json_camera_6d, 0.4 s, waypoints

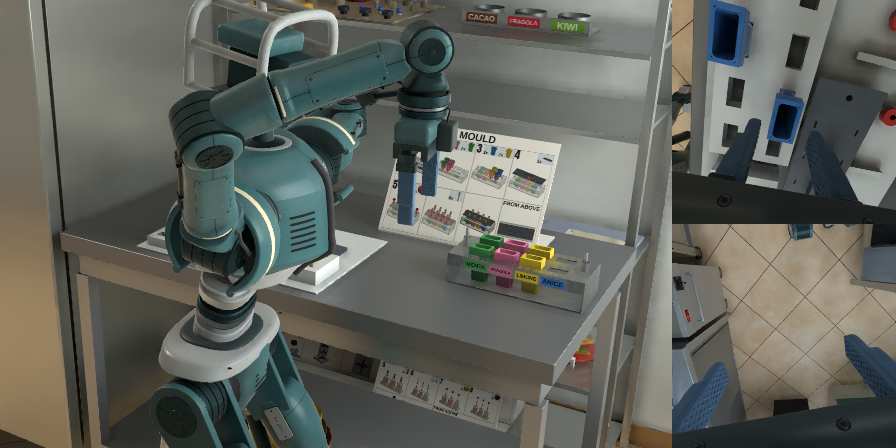R 111 -32 1290, -2 93 37, 33 -34 88, 110. L -266 -59 2338, -2 93 36, 49 -31 82, 44. Base. Camera 930, 2 -93 -36
{"right": {"position": [0.111, -0.032, 1.290], "rotation": [-0.942, -0.140, 0.305, 0.334, -0.339, 0.879], "gripper": 0.110}, "left": {"position": [-0.266, -0.059, 2.338], "rotation": [-0.871, -0.194, 0.451, 0.491, -0.306, 0.816], "gripper": 0.044}, "base": [0.000, 0.000, 0.000]}

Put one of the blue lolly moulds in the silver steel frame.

{"right": {"position": [0.111, -0.032, 1.290], "rotation": [-0.942, -0.139, 0.305, 0.334, -0.338, 0.880], "gripper": 0.110}, "left": {"position": [-0.267, -0.021, 2.353], "rotation": [-0.872, -0.196, 0.449, 0.490, -0.307, 0.816], "gripper": 0.044}, "base": [0.000, 0.000, 0.000]}
